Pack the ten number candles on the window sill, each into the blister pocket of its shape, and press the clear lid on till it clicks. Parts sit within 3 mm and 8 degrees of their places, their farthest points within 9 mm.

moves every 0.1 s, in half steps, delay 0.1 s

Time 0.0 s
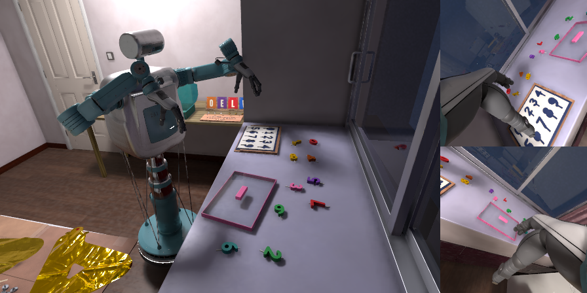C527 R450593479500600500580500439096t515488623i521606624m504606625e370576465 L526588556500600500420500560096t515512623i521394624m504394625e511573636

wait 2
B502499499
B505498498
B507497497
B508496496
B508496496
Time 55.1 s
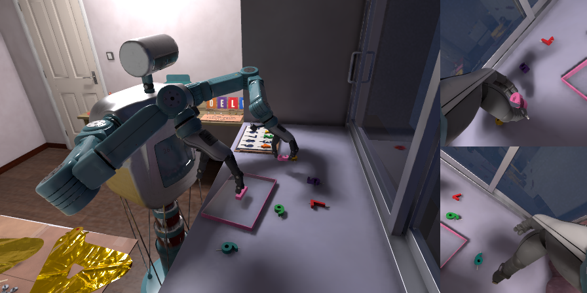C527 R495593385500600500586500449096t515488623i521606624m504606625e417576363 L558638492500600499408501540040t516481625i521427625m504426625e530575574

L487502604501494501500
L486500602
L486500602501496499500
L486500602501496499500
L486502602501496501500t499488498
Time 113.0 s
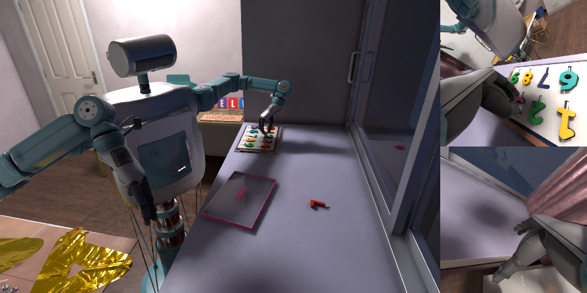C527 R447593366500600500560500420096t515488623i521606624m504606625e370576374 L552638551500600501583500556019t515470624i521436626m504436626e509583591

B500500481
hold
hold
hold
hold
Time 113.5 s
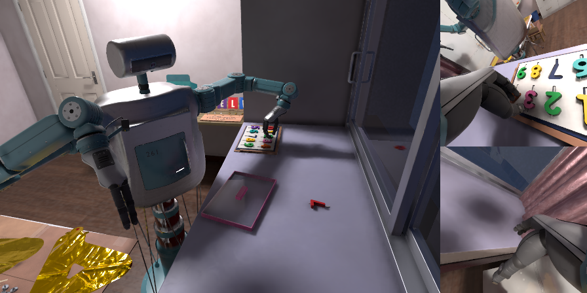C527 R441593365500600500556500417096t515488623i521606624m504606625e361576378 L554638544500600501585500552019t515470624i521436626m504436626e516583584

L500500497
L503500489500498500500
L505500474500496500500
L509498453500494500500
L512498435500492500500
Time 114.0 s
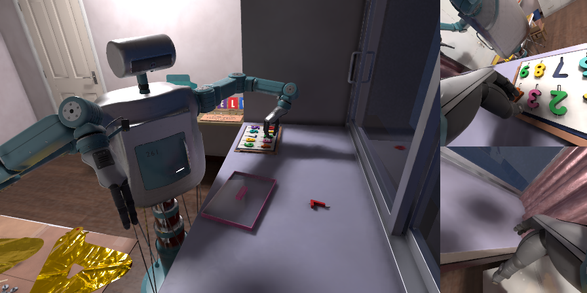C527 R441593365500600500556500417096t515488623i521606624m504606625e361576378 L555638540500600501584500554019t515470624i521436626m504436626e517583584

L518500417500490500500
L520502403500488500500
L521500396500486500500
L520500395499486499500
L521500396499486499500
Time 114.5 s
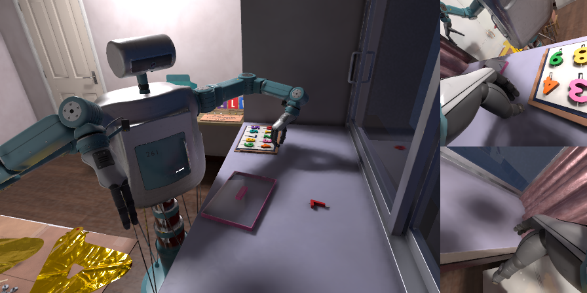C527 R441593365500600500556500417096t515488623i521606624m504606625e361576378 L560638516500600501578499562019t515470624i521436626m504436626e529583575

L521500396497486500500
L521500396499486501500
L520500395500486500500
L521498393499486499500
L523498395499486499500
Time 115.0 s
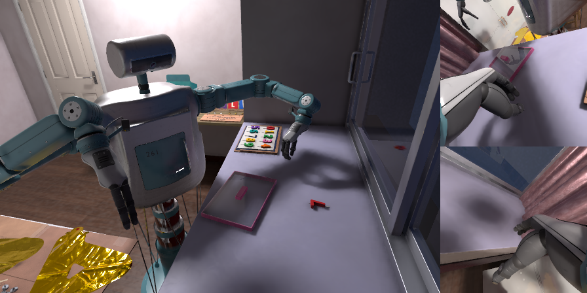C527 R441593365500600500556500417096t515488623i521606624m504606625e361576378 L565638488499600501570500572019t515470624i521436626m504436626e542582560

L521500396499486499500
L521500396499488499500e535498420
L521500396499486499500e529494417
L521500396499486499500
L520500395499486499500
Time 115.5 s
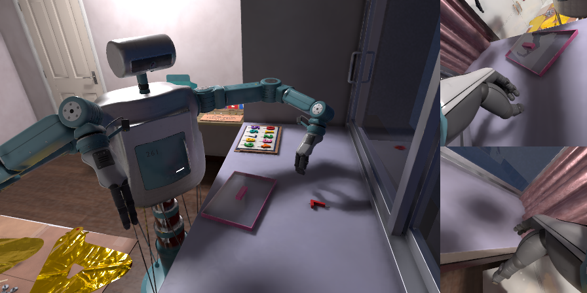C527 R441593365500600500556500417096t515488623i521606624m504606625e361576378 L571638459499600501560500580019t515470624i521436626m504436626e552582538

L520500395499486499500
L520502400500488500500
L519508408500488500500e500502407
L515516426499490499500e495504427
L511526447500492497500e493512446
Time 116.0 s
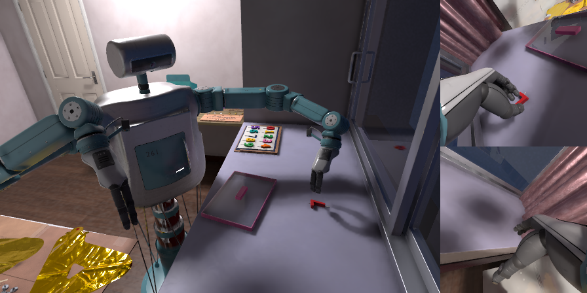C527 R441593365500600500556500417096t515488623i521606624m504606625e361576378 L576640431499600501550500587019t515470624i521436626m504436626e554583509

L506528473e495512468
L504524490
L501514499
hold
L500500500
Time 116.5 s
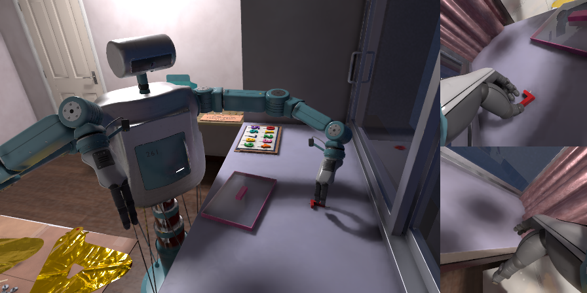C527 R441593365500600500556500417096t515488623i521606624m504606625e361576378 L577645427500600501548499588019t515470624i521436626m504436626e553586504

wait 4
L500512500
L501524501t500498501i500503500m500504500
L501526501t500496501i500506500m500506500
L500518500t500496500m500506500
Lt500494500i500506500m500506500
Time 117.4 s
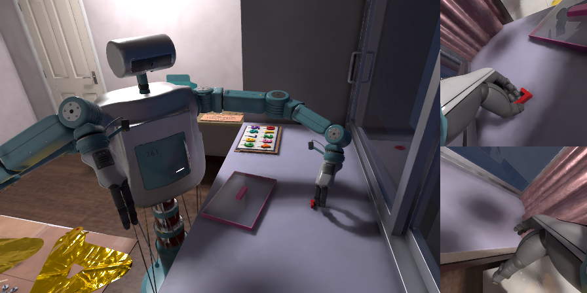C527 R441593365500600500556500417096t515488623i521606624m504606625e361576378 L577648427500600501548499588015t515469625i521439626m504439626e553587504

L500504500t500494500i500506500m500506500
Li500506500m500506500
Lt500497499i500503499m500502499
Lt500492497i499504498m500502498
Lt501487495i499506497m500503497
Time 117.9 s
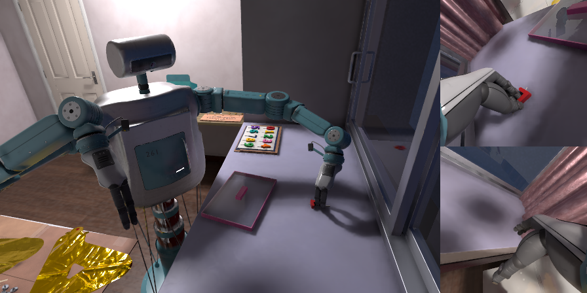C527 R441593365500600500556500417096t515488623i521606624m504606625e361576378 L577649427500600501548500588005t515465626i521445626m504445627e553588504

Lt501486495i499508496m500504497
Lt501488496
L500500500
Li500508497
L500496500
L500482500
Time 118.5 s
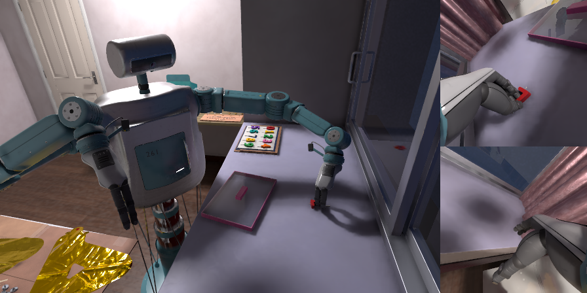C527 R441593365500600500556500417096t515488623i521606624m504606625e361576378 L577650427500600501548499588004t516464624i521445625m504445625e553588504

L500464500
L500448500
L500442500
L500462500
hold
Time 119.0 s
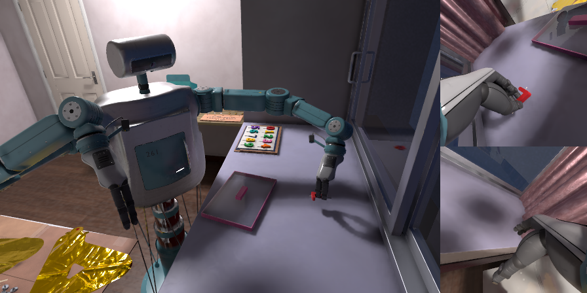C527 R441593365500600500556500417096t515488623i521606624m504606625e361576378 L577640427500600501548499588004t516464624i522445625m504445625e553584505

hold
L500500500
B500500501
B500500506
B500500517
B500500529
